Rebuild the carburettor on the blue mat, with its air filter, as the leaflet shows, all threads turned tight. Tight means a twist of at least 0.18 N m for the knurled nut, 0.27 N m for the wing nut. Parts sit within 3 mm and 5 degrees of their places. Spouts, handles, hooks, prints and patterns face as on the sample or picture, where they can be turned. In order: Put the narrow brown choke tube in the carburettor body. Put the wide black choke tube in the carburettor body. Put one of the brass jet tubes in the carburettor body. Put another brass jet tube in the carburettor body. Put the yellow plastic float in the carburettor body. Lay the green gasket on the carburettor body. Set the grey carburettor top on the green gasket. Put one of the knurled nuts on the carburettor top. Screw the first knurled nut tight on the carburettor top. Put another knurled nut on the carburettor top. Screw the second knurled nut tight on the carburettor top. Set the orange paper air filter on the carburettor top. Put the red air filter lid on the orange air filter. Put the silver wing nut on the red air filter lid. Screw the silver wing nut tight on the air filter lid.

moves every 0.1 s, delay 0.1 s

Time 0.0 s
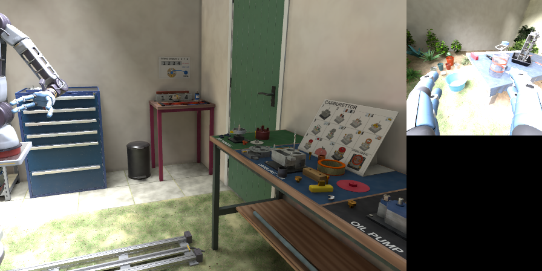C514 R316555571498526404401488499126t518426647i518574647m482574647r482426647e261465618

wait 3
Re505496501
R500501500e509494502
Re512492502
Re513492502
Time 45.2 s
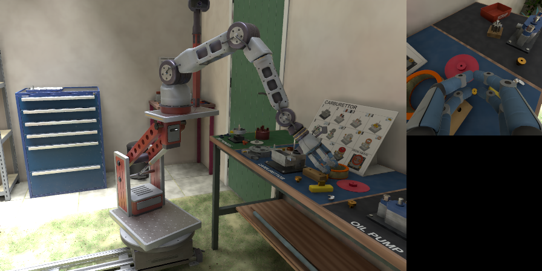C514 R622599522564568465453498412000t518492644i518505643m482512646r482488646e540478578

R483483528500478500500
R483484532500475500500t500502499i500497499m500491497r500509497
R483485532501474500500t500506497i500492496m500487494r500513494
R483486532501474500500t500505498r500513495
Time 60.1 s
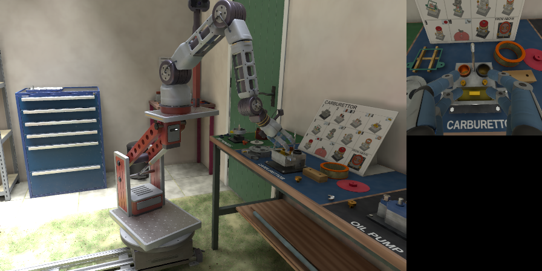C514 R591591570568569525536498407057t518463647i518536647m482535647r482465647e526459578

Rt500490500i500512500m500512500r500488500
Rt500490500i500512500m500512500r500488500
Rt500489500i500511500m500511500r500488500
Rt500489500i500511500m500511500r500489500
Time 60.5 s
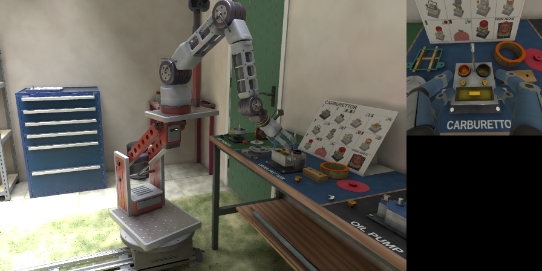C514 R591591570568569525536498407085t518450647i518550647m482550647r482450647e526459578

Rt500489500i500511500m500511500r500489500
hold
Rm500509499r500493499
Rm500511499r500492499
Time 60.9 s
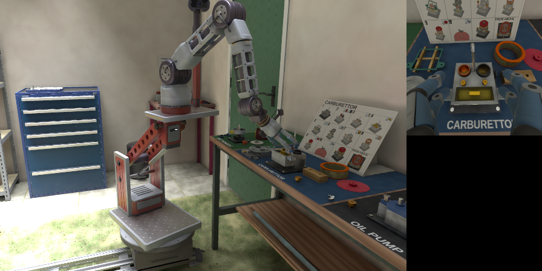C514 R591591570568569525536498407109t518437647i518562647m482555648r482443648e526459578

Rm500512498r500491499
Rm500514497r500490498
R499496504m500516496r500488497
R494486513t500497499i500504499m500521495r500483496
R491479527500500501500m500519495r500482496
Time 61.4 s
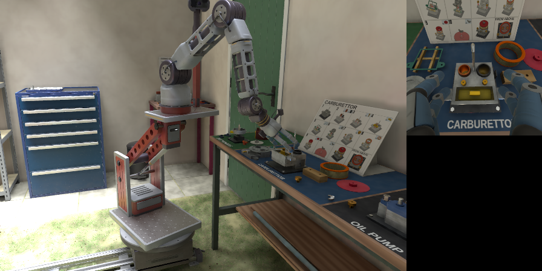C514 R590589571568569525536498407110t518437647i518563647m482564647r482438647e525457580

R495480541499501503500i500503500m500501500r500497500
R503491549498501507500t500499500m500493502r500504501
R512508550497501510500r500506502
R520522547496501512500
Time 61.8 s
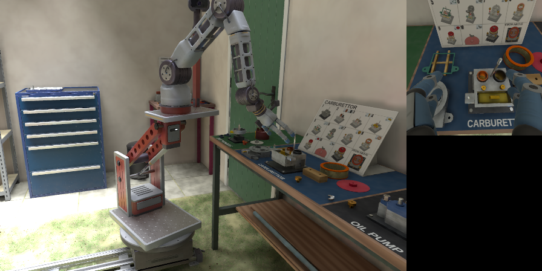C514 R589584588564574522535498406117t518434646i518567647m482570645r482431646e528448594

R525528546496500511500m500498501
R526527545497501510500
R527525545498501507500
R527523546499500504500
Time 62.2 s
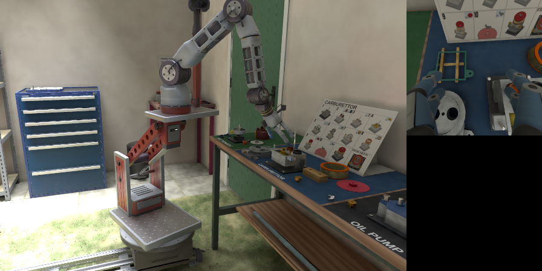C514 R599595607552583517533499406117t518434646i518567647m482567646r482433647e542454610

R526521545
R524517540
R518512531
R511508519
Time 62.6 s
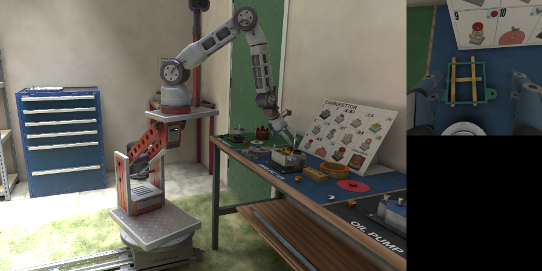C514 R609603625550585517534499406117t518434646i518567647m482567647r482433647e551461622

R505503509
hold
hold
hold
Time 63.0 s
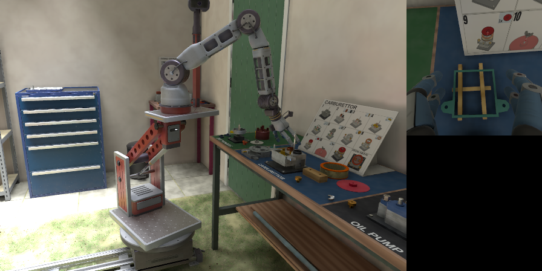C514 R611604629551585517534499406117t518434646i518567647m482567647r482433647e552461624

R500508500
R500517500
R500519500
R499515500
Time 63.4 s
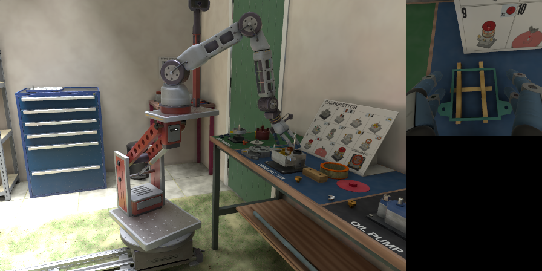C514 R611610629550585517534499406117t518434646i518567647m482567647r482433647e555466623

R500508500
hold
R500500500499500500500
Rt500501500i500499500m500498500r500502500
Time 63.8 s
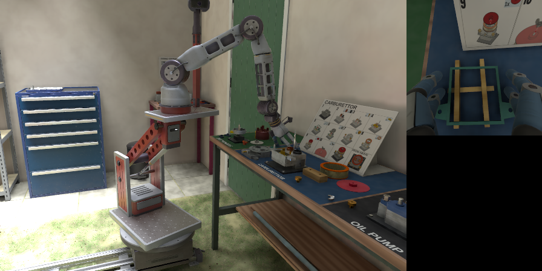C514 R611612629551585517534499406117t518434646i518567647m482567647r482433647e556468623

R500500500t500504500i500495500m500495500r500505500
Rt500504500m500495500
Rt500504500i500496500m500495500r500505500
Ri500496500m500495500r500505500
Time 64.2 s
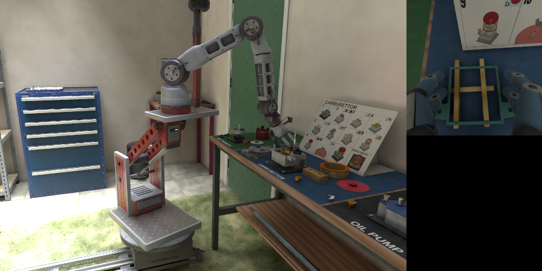C514 R611612629551585517534498406107t518438646i518562647m482561647r482439647e556468623

Rt500502500i500496500
Rt500502500
Ri500501500m500499500r500501500
Rt500503501i500494501m500492501r500508501
Rt500509501i500483501m500482501r500518501
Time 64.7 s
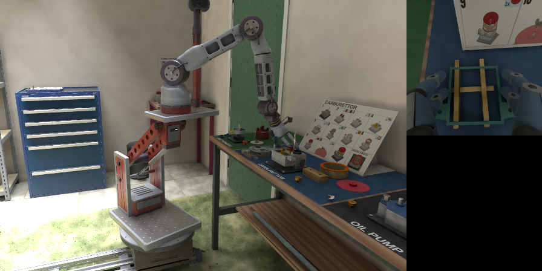C514 R611612629551585517534498406101t518441647i518559647m482559647r482441647e556468623

Rt500516501i500473500m500472500r500528500
Rm500472500
R500499500t500492499i500514499m500499500r500501500
R500494500m500501500
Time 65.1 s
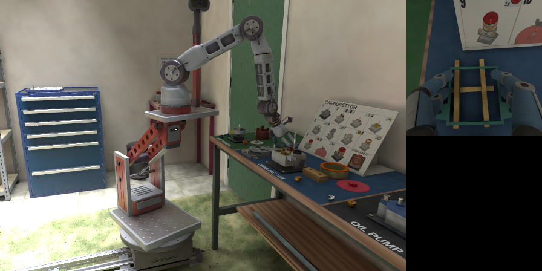C514 R611612629551585517534498406063t518456648i518535647m482557647r482443647e556468623

R500489500m500499500r500501500
R500487500m500498500
R500489500
R500493500
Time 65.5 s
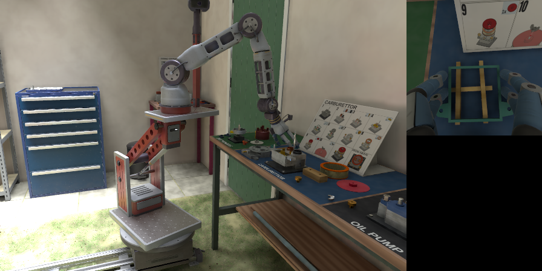C514 R611607629551585517534498406097t518443647i518556647m482559646r482441646e554464624

Rm500497501r500503501
hold
Rm500496501r500504501
hold
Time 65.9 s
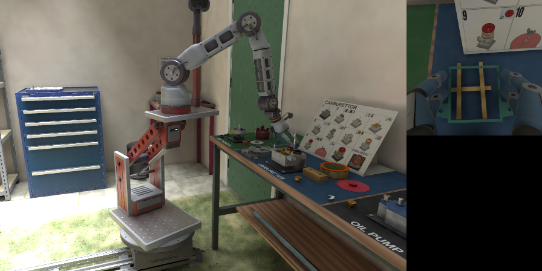C514 R611606629551585517534498406098t518443647i518556647m482559647r482441647e553463624

Rr500504500
Rm500496500
Rm500495500r500504500
R500498499499500500500
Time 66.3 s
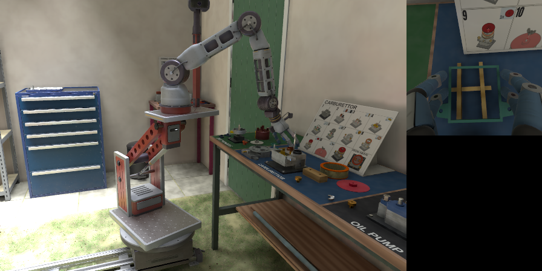C514 R611606629551585517534498406098t518443647i518557647m482558646r482441646e553463624

R499489493494500499500r500505501
R497479485487500499500m500495501
R496470479483500500500r500506501
R495467476483500502500
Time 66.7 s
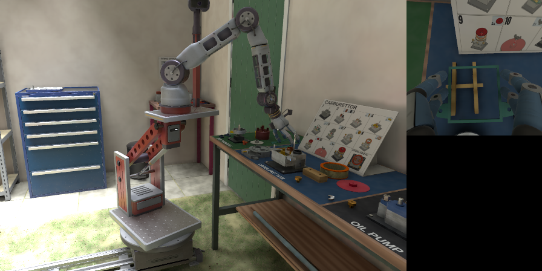C514 R610599623551586504534484407098t518443647i518557647m482558646r482442646e549456626

R494463471486501503500m500494501
R494462467490502503500r500506501
R494462463493503503500
R494464461495503503500r500507501
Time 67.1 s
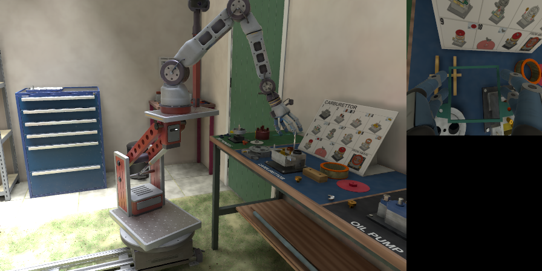C514 R608583610548587489532471410098t518443647i518557647m482558646r482442646e538444625

R495466459498504502500
R495469458499504502500m500493501
R495473458499504502500
R495477459499503502500r500507501
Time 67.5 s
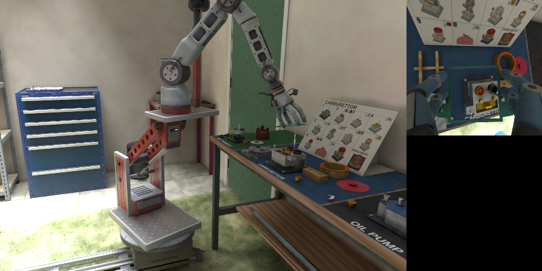C514 R606570593545588485529470409098t518442647i518557647m482558646r482442647e528437619

R493488458502502504500
R492502456505500507500r500508501
R492520463509498508500m500492501
R493534478512496506500
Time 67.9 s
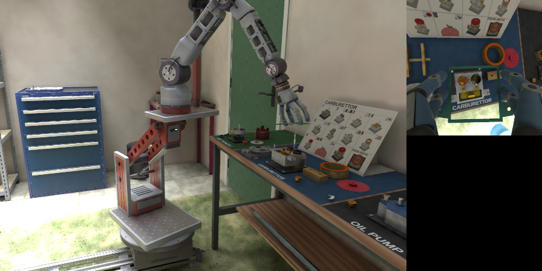C514 R603570576537592491531478407098t518442647i518557647m482558646r482442647e527439609

R494540491514496502500
R495540497514496498500
R496534499511497496500r500509501
R497527500508499495500
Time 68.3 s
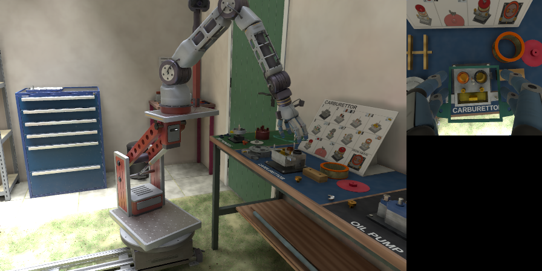C514 R601586574537592510536496407098t518442647i518557647m482558646r482442647e533451597

R498516501505500496500m500491501
R499507500
hold
hold
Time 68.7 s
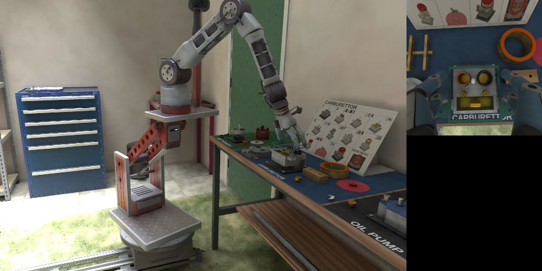C514 R600590574540590515536499407098t518442647i518557647m482558646r482442647e534454594

R500501500
R500504500
R500507500500499501500r500510501
R500509500m500490502
R500511500
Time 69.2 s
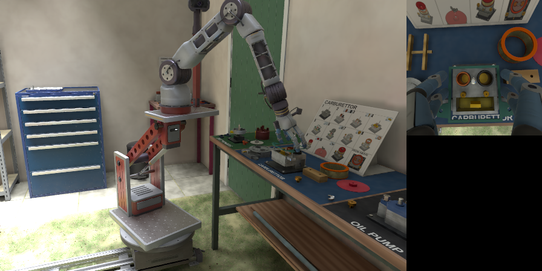C514 R600592574540591515536499407098t518442647i518557647m482558646r482442647e535456593

R500512500m500490501
R500512500
R500507500
Rm500490501
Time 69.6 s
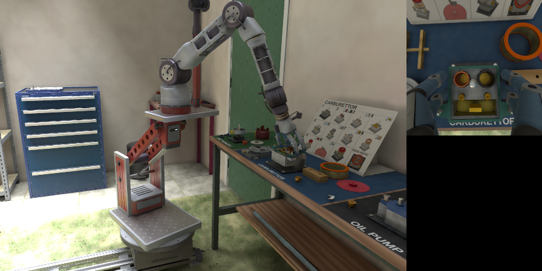C514 R600597574539591515537499407098t518442647i518557647m482558647r482442647e537459592

hold
hold
Rt500498500i500503500m500492501r500508501
Rt500495500i500506500m500496501r500504501
Rt500491500i500509500m500501502r500499502
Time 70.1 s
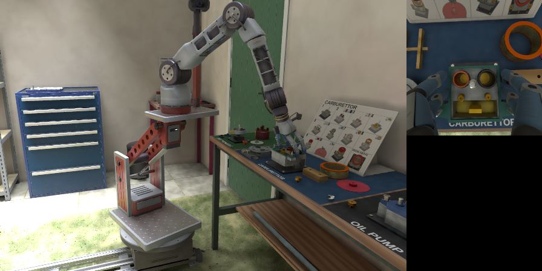C514 R600597574540591515537499407103t518440647i518559647m482558647r482442647e537459592

Rt500491500i500509500m500505502r500496502
Rm500506501r500494501
Rm500507499r500493499
Rr500494499
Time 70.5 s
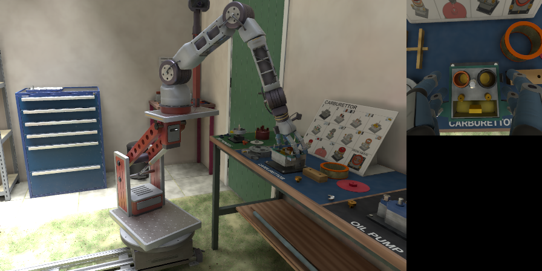C514 R600597574540591515537499407121t518431647i518568647m482565648r482436648e537459592

Rm500504499r500496499
R500499500m500502499r500498499
R500492500
R500483500
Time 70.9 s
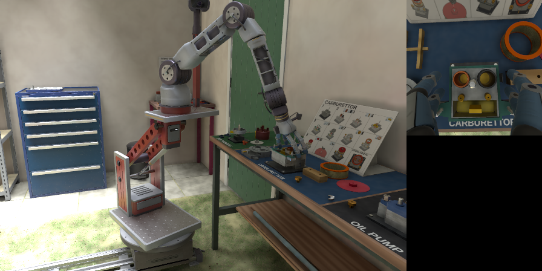C514 R600596574540591515536499407121t518431647i518568647m482568647r482432647e536458592

R500480500
R500483500
R500491500
hold
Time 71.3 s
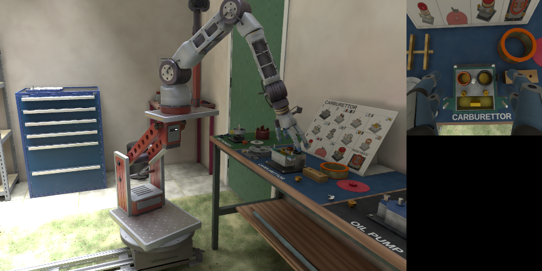C514 R600589574540591515536499407121t518431647i518568647m482568647r482432647e533453594

hold
hold
R488499507494500506500t500499500i500502500m500502500r500498500
R476498514488500511500t500496500i500505500m500505500r500495500
R469497524484500510500i500504500r500496500
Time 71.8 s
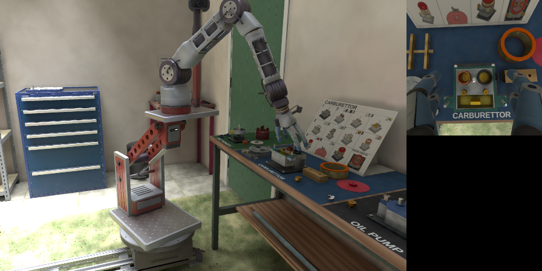C514 R597589576534593510537496407124t518430647i518570647m482570647r482430647e533450598

R467501529483499507500
R466503539482496504500
R467506544483493501500
R471509542487493498500
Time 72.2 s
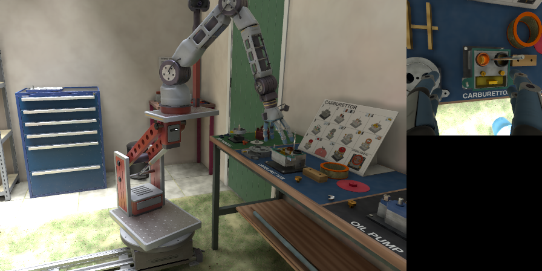C514 R583590588527595487540477412126t518427647i518573647m482573647r482427646e533443613

R477512535493494495500
R483512530499495494500
R486512527506497492500
R489513524513501491500
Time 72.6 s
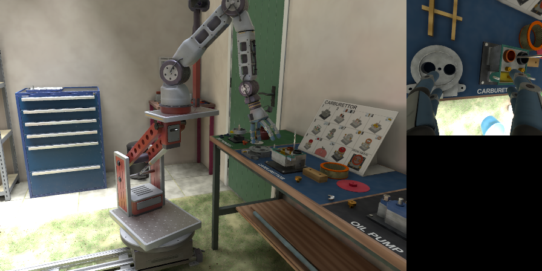C514 R574594603535592482546466418126t518427647i518573647m482573647r482427647e537444619

R490515522520504490500
R491516521523505491500
R493516518524505494500
R495512514521505496500
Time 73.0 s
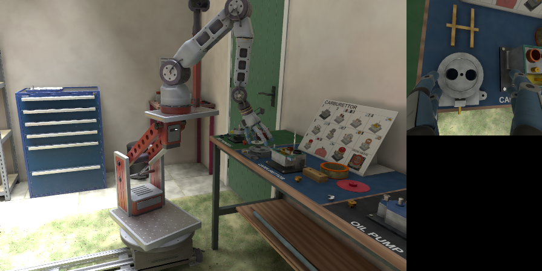C514 R570600612547588505538485409126t518427647i518573647m482573647r482427647e540452609

R498507507513503498500
hold
hold
hold
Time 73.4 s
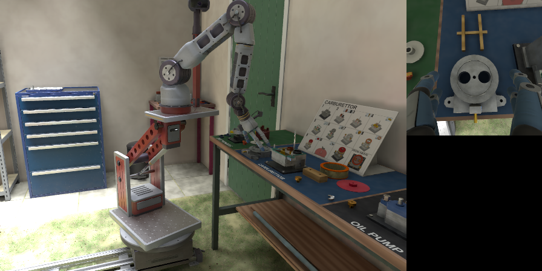C514 R569603616549586517534499406126t518427647i518573647m482573647r482427647e541455604

hold
R500512500
R500523500
R500526499
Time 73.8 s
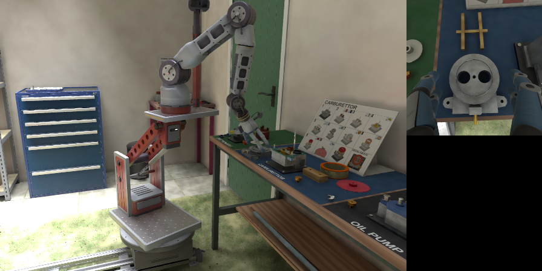C514 R569608616549586517534499406126t518427647i518573647m482573647r482427647e544460603

R499519499
R500511500
hold
hold
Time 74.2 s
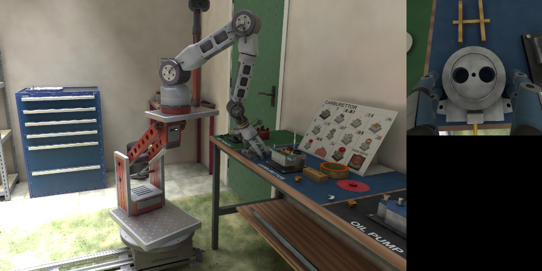C514 R569613615549586517534499406126t518427647i518573647m482573647r482427647e547465601

Rt500502500i500499500m500498500r500502500
Rt500505500i500495500m500495500r500506500
Rt500508500i500492500m500492500r500508500
Rt500510500i500490500m500491500r500510500
Rt500509500i500490500m500490500r500510500
Rt500498500i500501500m500496500r500504500
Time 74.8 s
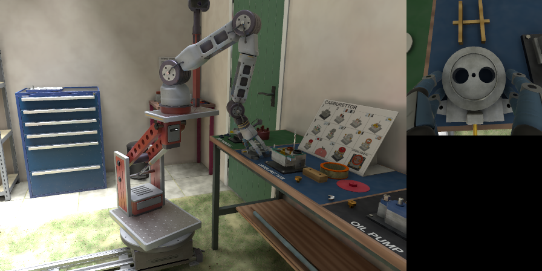C514 R569613615549586517534499406113t518436647i518565647m482563647r482438647e547465601

Rt500494500i500502500m500496500r500504500
Rt500505502i500489502m500492501r500509501
Rt500523503i500465502m500469500r500531500
Rt500537500i500446495m500450494r500551493
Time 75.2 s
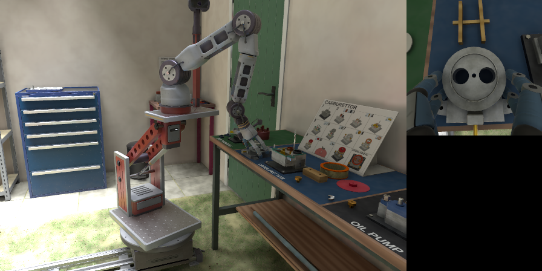C514 R569613615549586517534499406110t518436648i518563647m482557647r482442647e547465601

R500499500t500539499i500441492m500445490r500557489
R500494500
R500488500i500441492
R499486500
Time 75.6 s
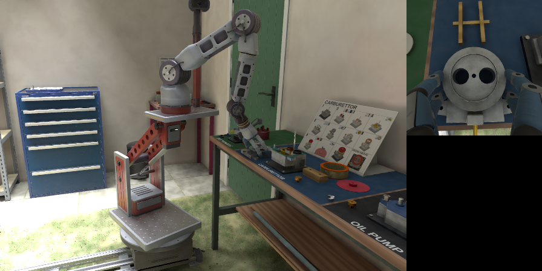C514 R570611615549586517534499406109t519438648i518562647m482557647r482443647e546463602

R499487500r500555490
R500491500t500537499i500443493m500447491r500554491
R500496500t500536499i500445494m500448492r500552491
Rt500535500i500446495m500449493r500551492
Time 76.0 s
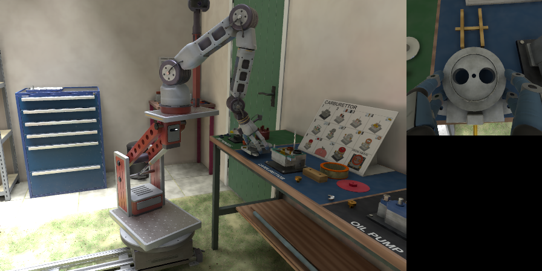C514 R569607615549586517534499406109t519438647i518562647m482557647r482443647e544459603

hold
R500497499t500533500i500448495m500451493r500550492
R504485494m500452494r500549493
R508470487i500449496
R512458481
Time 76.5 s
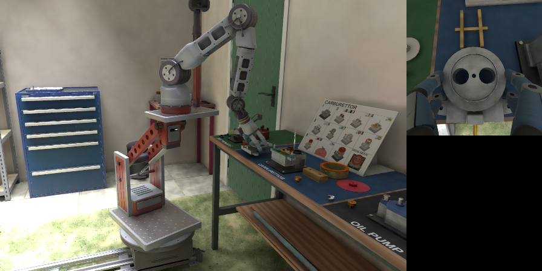C514 R570603614549586517534499406109t519437647i518562647m482557647r482443647e539453603

R514453477500499500500
R516452474
R518454471
R520457468
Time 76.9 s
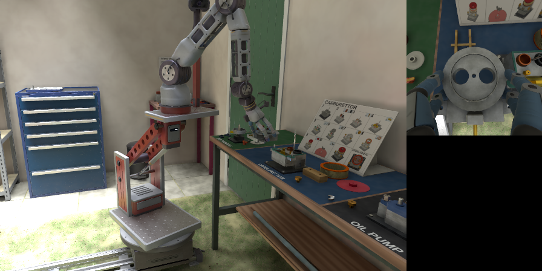C514 R577584604549586517535498406109t519437647i518562647m482557647r482443647e524438606

R521460465
R523465462
R526472460500499500500
R529486459
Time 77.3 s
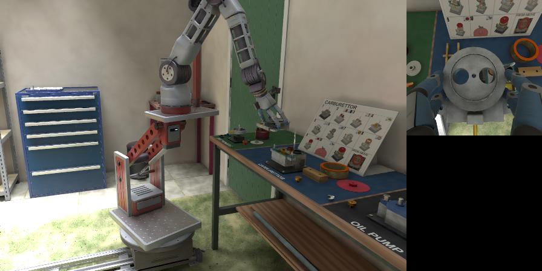C514 R586568589549586516535498406109t519437647i518562647m482557647r482443647e516434605

R529498461
R524507470
R516509480500500500500
R508507490
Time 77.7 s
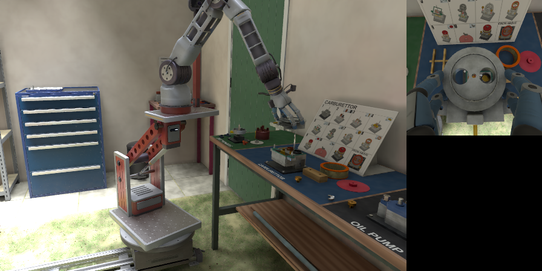C514 R597568575548586517536498407109t519437647i518562647m482557647r482443647e522441598

hold
Rt499532500m500453494r500548493
hold
hold
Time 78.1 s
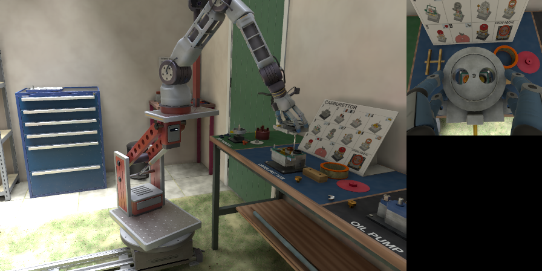C514 R599569573549586517536498407109t518437647i518562647m482557647r482443647e522441597

R500503501
R500508501
R500513501
R500517500
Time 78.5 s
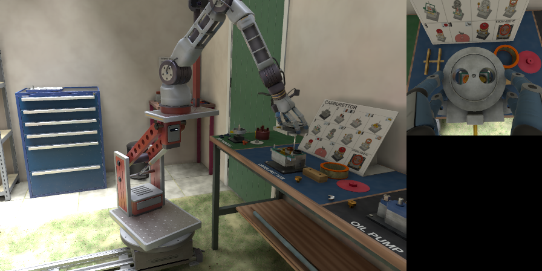C514 R599573573549586517536498407109t518437647i518562647m482557647r482443647e524443596

R500523500
R500526500
R499528500
R499527500
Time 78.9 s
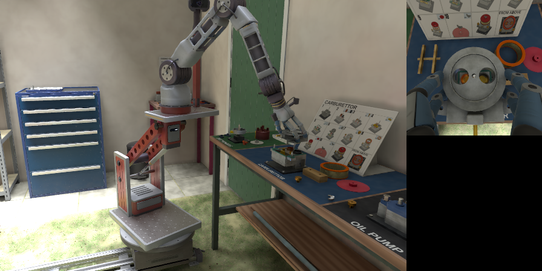C514 R599583573548586517536498407109t518437647i518562647m482557647r482443647e529450593

R500522500
R500517500
R500514500
R499513500
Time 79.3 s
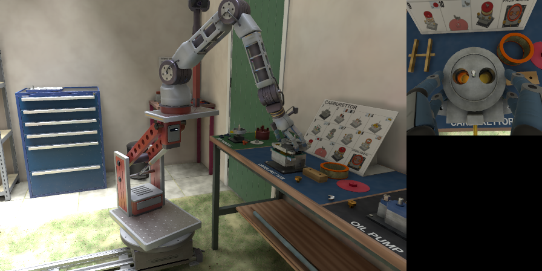C514 R599592573548586517536498407109t518437647i518562647m482557647r482443647e533456590

R499508500
hold
hold
R500499500
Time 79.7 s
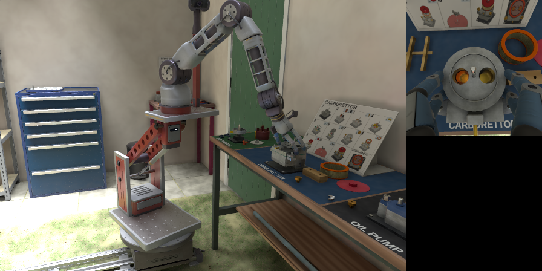C514 R599594573548586517536498407109t518437647i518562647m482557647r482443647e534457589

hold
R500500500t500523502i500461500m500464498r500537498
Rt500508501i500487502m500488501r500513501
Rt500499500i500501500m500501500r500499500
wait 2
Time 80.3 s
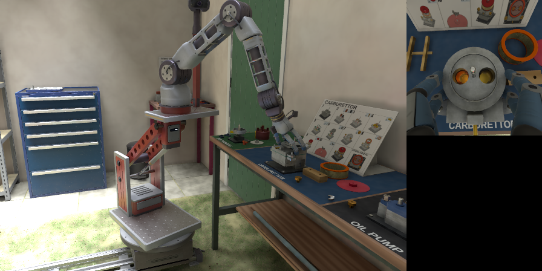C514 R599594573548586517536498407114t518435647i518565647m482559647r482441647e534457589

Rt500500501i500500501m500500501r500500501
Rt500498500i500502500m500502500r500498500
Rt500495499i500507500m500508500r500491500
Rt500493499i500508500m500511500r500489500
Rt500496500
Rt500499500i500501500
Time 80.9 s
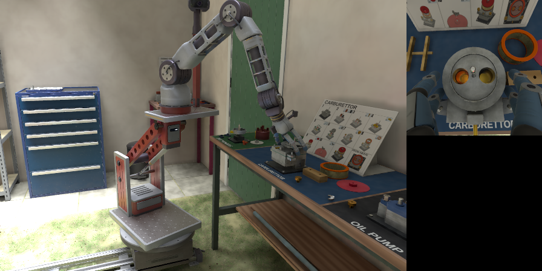C514 R599594573548586517536498407126t518428647i518574647m482571647r482429647e534457589

Ri500499500m500501500
R500498500i500498500
R500490500
R500481500t500502500m500500499
R500478500t500506500i500496499m500496499r500504499
